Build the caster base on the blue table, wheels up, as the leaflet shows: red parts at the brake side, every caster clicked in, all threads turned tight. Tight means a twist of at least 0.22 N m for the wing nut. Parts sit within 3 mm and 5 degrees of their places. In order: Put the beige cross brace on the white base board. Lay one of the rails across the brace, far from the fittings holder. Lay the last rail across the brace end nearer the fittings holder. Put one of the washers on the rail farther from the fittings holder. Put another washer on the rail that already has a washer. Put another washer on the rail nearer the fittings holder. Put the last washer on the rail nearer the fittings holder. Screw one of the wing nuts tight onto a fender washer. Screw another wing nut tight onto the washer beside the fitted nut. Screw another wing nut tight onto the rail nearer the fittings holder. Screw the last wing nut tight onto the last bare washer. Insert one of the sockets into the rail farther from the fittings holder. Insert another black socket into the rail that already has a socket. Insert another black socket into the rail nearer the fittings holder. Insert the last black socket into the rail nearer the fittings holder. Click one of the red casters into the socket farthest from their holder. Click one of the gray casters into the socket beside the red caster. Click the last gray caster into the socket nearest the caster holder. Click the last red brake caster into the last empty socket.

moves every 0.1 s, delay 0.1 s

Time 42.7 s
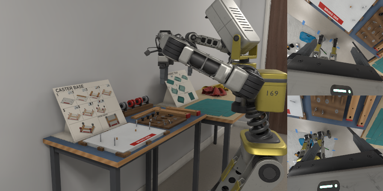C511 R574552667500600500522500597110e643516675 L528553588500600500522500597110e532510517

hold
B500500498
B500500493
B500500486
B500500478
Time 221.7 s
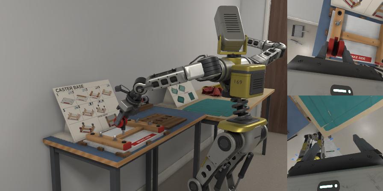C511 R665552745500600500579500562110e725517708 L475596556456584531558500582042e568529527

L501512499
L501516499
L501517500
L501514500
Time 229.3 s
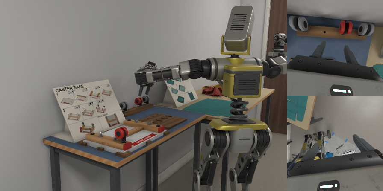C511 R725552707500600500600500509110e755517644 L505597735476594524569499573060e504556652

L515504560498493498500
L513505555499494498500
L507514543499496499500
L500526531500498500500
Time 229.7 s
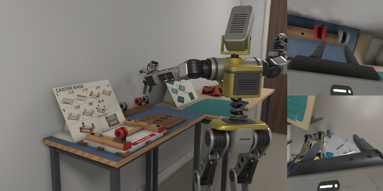C511 R725552707500600500600500509110e755517644 L512599761478596517560500580060e520560680

L494531519
L491529510501500501500
L492522504
L495513502
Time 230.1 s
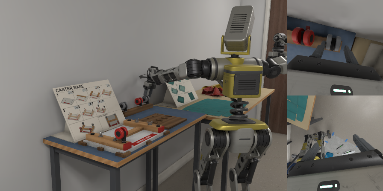C511 R725552707500600500600500509110e755517644 L511611770478596515558500581060e531560690

L498505501
hold
hold
hold
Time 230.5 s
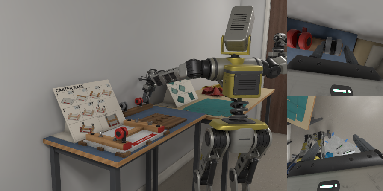C511 R725552707500600500600500509110e755517644 L510614770477596516558500581060e532561690

Le498495500
Le496491501
L500500501e496489500
Le496488500
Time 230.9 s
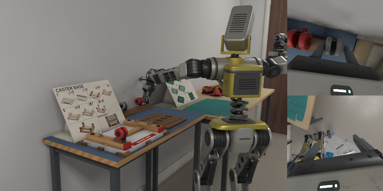C511 R725552707500600500600500509110e755517644 L510614770477596516558500581060e531559690

Le496488500
Le496487499
hold
Le499489502
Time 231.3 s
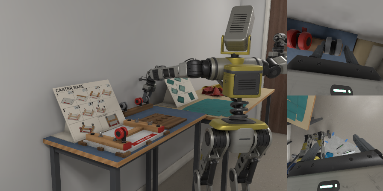C511 R725552707500600500600500509110e755517644 L510615770477596516558500581060e529554690

Le499486501
L499499500e499486501
Le500489501
Le501490501
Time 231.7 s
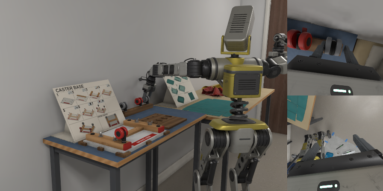C511 R725553707500600500600500509110e755517644 L510614770477596516558500581060e529549691

Le502489502
Le503488503
Le503490503
hold
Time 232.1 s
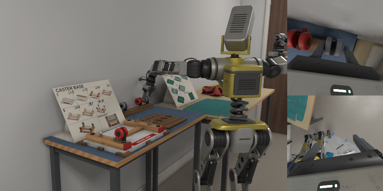C511 R725552707500600500600500509110e755517644 L510614770477596516558500581060e529545692

hold
hold
L499497497
L497495495500500499500
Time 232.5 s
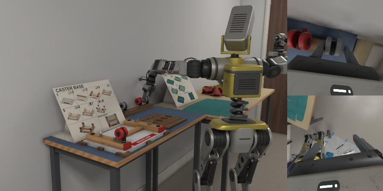C511 R725552707500600500600500509110e755517644 L510614770477596516558500581060e530543692

L497498496
L498504499
L499505501
hold
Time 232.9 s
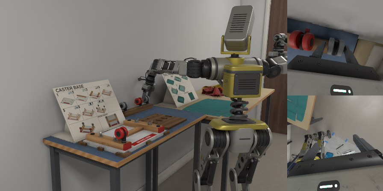C511 R725552707500600500600500509110e755517644 L509614769478596516558500581060e528543691

hold
hold
L500500500500499500460
L500500500500499500460
L500500500500500500460
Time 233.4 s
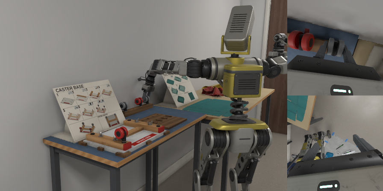C511 R725552707500600500600500509110e755517644 L509614769478596516558500582042e528543691

L500500500500500500490
L500494500500500500490
L499482500500500500490
L503472496
L510468488501500501500e483473485
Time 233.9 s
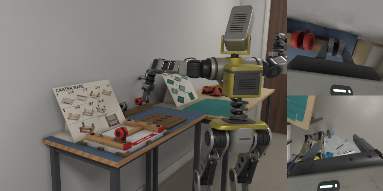C511 R725552707500600500600500509110e755517644 L508611769478596516558500582042e528542691

L516471477501500502500
L519478466501500502500
L517483458501500502500
L506489448500500502500
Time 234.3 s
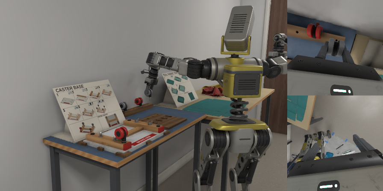C511 R725553707500600500600500509110e755517644 L513600762476595518558499582042e518531681

L494493440500500501500
L483497437e471504441
L478500437e475514436
L477501438e481524435
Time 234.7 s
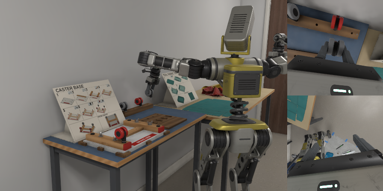C511 R725552707500600500600500509110e755517644 L513595736474594519558500581042e505529658

L476501438
L476500438
L475500438
L474500438
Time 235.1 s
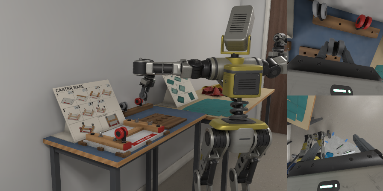C511 R725552707500600500600500509110e755517644 L503596710474595519558499581042e499541629

L474501438e520532437
L472501438e526529443
L470500439e530525448
L468500440e532519454
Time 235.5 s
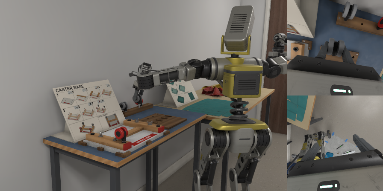C511 R725553707500600500600500509110e755518644 L493596687474595519558499581042e507555602

L467501441e532514460
L466501442e530509467
L466500442e527506473
L466500442e523504479
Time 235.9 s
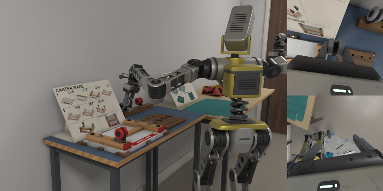C511 R725552707500600500600500509110e755517644 L478596659474595519558499581042e520562584

L466500443e519501483
L467500443e514498487
L467499443e510497491
L466499444e504500497
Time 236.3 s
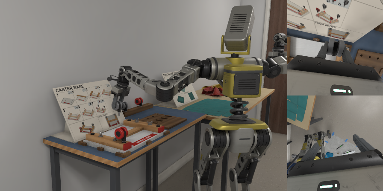C511 R725552707500600500600500509110e755518644 L463596634474595519558499581042e529562577

L466500444e499498500
L467500444e495495502
L467499444e490491505
L468500446
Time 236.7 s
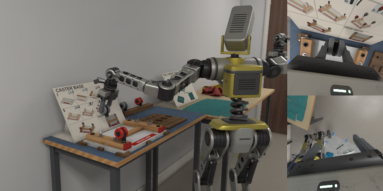C511 R725552707500600500600500509110e755518644 L448596610474595519558499581042e529561576

L470500450
L476499462
L484499476
L492499489
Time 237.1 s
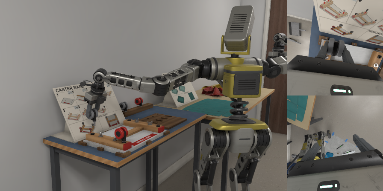C511 R725552707500600500600500509110e755518644 L436596589474595520558499581042e521555581

hold
hold
hold
L502506498
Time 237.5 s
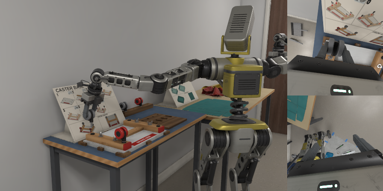C511 R725552707500600500600500509110e755517644 L434596586474595519558500581042e520554582

L503512496
L503516496
L502517498
L501514499
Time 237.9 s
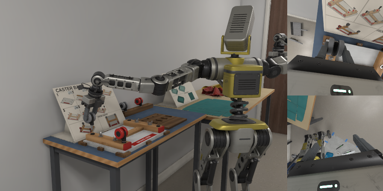C511 R725552707500600500600500509110e755517644 L435600584474595519558500581042e521556582

L500510499
L500509500
L500511500
L500512500
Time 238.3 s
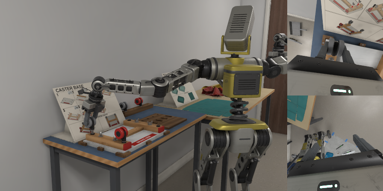C511 R725552707500600500600500509110e755517644 L435605584474595519558500581042e521559582

L500512500
L500512500
L500513500
L500514500
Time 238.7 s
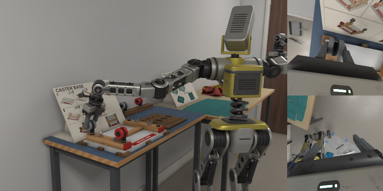C511 R725553707500600500600500509110e755517644 L435609584473595518558500581042e521560583

L500512500
L500509500
L500505500
L500501500
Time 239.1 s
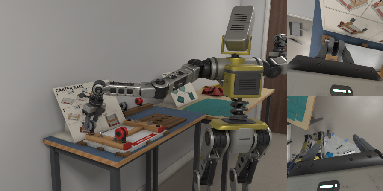C511 R726553707500600500600500509110e755518644 L435609584473595518558501581042e521560583

L500499500
hold
L500498501
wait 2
L500498500500500500518
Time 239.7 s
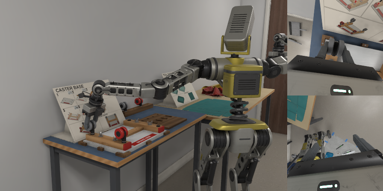C511 R725552707500600500600500509110e755517644 L435609584473595519558500581042e521561582

hold
hold
L500501500
L502495499
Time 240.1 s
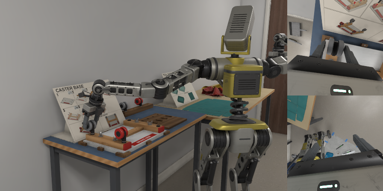C511 R725552707500600500600500509110e755517644 L435609584473594519558500581060e521560582

L505484497
L507476495
L507474495
L508477498
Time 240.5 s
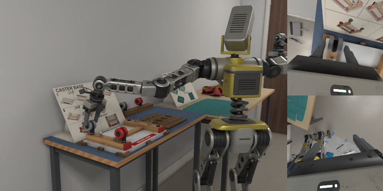C511 R725552707500600500600500509110e755517644 L437603583473595519558500581060e523558580

L508482506
L511488519499500499500
L517495533499500498500
L524500546499500497500
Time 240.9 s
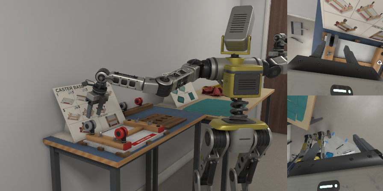C511 R725552707500600500600500509110e755517644 L441595586474595518558501581060e526556577

L529501555498500496500
L532501559498500496500
L533501560498500496500
L533501561498500496500
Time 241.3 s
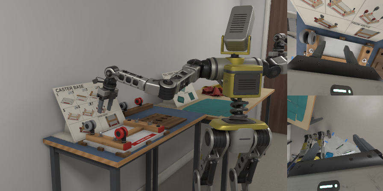C511 R725552707500600500600500509110e755517644 L453594608478596515558501582060e530560575

L532500562498501496500
L532500561499501496500e484501514
L532501561499500496500e480500518
L532501561498500496500e475497523
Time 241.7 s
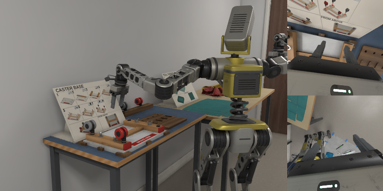C511 R725552707500600500600500509110e755517644 L465595631482598512558501581060e526560578

L532500561498500496500e472494528
L532500561498500496500e470492535
L531500561498501497500e470488539
L524501562498501497500e469482547
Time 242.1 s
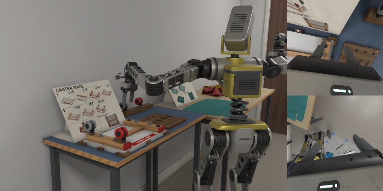C511 R725552707500600500600500509110e755517644 L481595660488599508558501582060e514558590

L512502565499500496500e470476555
L496503565499500497500e475474559
L479504561499500498500
L468505557
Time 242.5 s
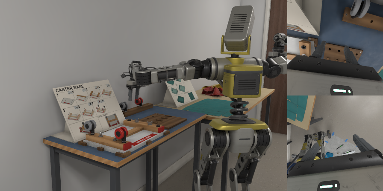C511 R725552707500600500600500509110e755518644 L487596687492600505558501581060e502548614

L464506552501500499500
L468512542501500499500
L475523530
L484532518
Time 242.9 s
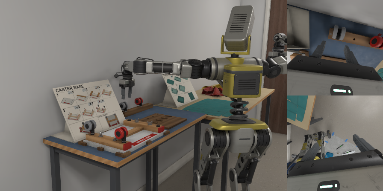C511 R725552707500600500600500509110e755517644 L474599709495600504558500581060e499538639

L491534507
L495527501
L497517500
L499509500
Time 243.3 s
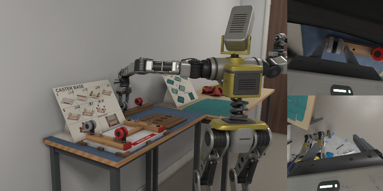C511 R725552707500600500600500509110e755518644 L470612714495600504558500581060e501539648

hold
hold
L499500500
hold
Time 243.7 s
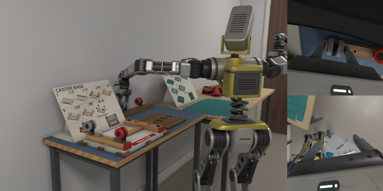C511 R725552707500600500600500509110e755517644 L470615714494600504558500581060e501540648

hold
L500500500500500500460
L500500500500500500460
L500500500500500500460
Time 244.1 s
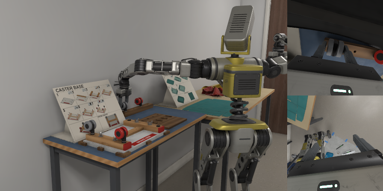C511 R725552707500600500600500509110e755517644 L470615714494600504558500581042e501540648

L500500500500500500490
L500494500500500500490
L499482500500500500490
L503473496e499492489
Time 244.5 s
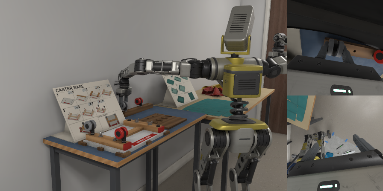C511 R725552707500600500600500509110e755517644 L470614714494600504558500581042e501540648

L510469489500500501500
L519471478501500502500
L527475466502500502500
L533482457501500502500
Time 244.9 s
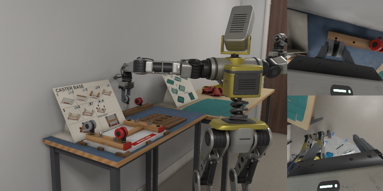C511 R725552707500600500600500509110e755517644 L474601709492600505558500581042e499538638

L535489451500500502500
L530495446500500501500e513529444
L521498441
L507500439
